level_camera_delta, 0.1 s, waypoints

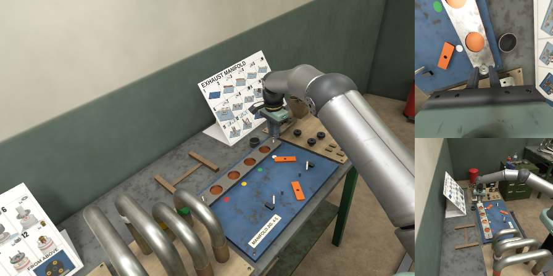R 165 621 827, 0 100 0, -46 -1 89, 21. Base. Camera 675, -10 58 81, 99 16 0

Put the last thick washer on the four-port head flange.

R500510500499499500479
